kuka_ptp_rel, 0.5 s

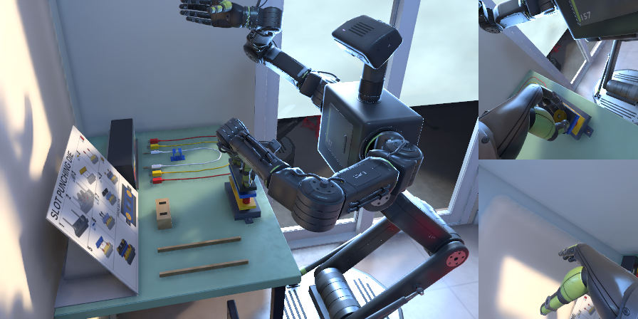R joints 116 53 -61 122 -144 88 -24, 468 -205 565, 85 51 17, 51 -86 2, 96, tips 15 -12 123, 21 106 124, 4 106 125, -13 107 122, -28 104 102. L joints 97 33 -87 103 125 -71 -51, 372 24 132, 0 0 -100, 46 89 0, 22, tips 19 -28 124, 25 -62 125, 3 -69 126, -10 -43 56, -22 -41 51. Torso joints 305. Camera 608 1002 815, -18 -83 -52, -98 21 0

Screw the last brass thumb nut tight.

R: PTP_REL {A1 -0.04, A2 0.14, A3 0.04, A4 0.31, A5 0.00, A6 0.11, A7 0.13}
L: PTP_REL {A1 11.97, A2 6.41, A3 -12.26, A4 15.69, A5 -18.26, A6 21.03, A7 46.36}
L: GRIP(36.1)
L: SET_thumb({thumb_x -1.5, thumb_y 5.8, thumb_z 0.2})
L: SET_index({index_x -0.5, index_y -10.4, index_z 0.5})
L: SET_middle({middle_x 3.4, middle_y -0.9, middle_z 0.0})
L: SET_ring({ring_x 0.3, ring_y 1.4, ring_z 6.4})
L: SET_little({little_x 0.2, little_y 1.2, little_z 5.9})
SET_torso({t1 1.1})
